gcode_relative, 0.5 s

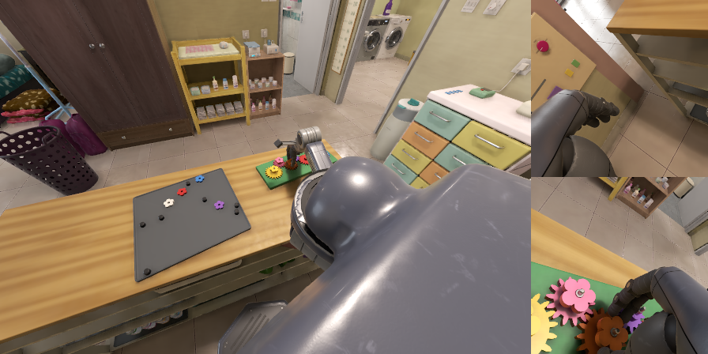R 391 -613 853, 0 0 -100, 72 -69 0, 34, tips 16 19 125, 24 68 126, 6 69 125, -10 43 56, -22 42 51. L 331 410 875, 0 0 -100, -87 -50 0, 96, tips 15 12 123, 21 -106 124, 4 -106 125, -13 -107 122, -28 -104 102. Base. Head -50 48. Camera 83 -61 1420, 43 -51 -74, -76 -65 0

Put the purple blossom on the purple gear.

T1 G91 G1 X3.9 Y9.1 Z37.3 A0.0 B0.0 C0.0 S57.7
T1 M100 (thumb) -1.3 -6.5 0.0
T1 M100 (index) -0.5 12.1 0.0
T1 M100 (middle) 0.0 11.5 0.0
T1 M100 (ring) 0.2 -1.5 7.2
T1 M100 (little) 0.1 -2.2 4.9
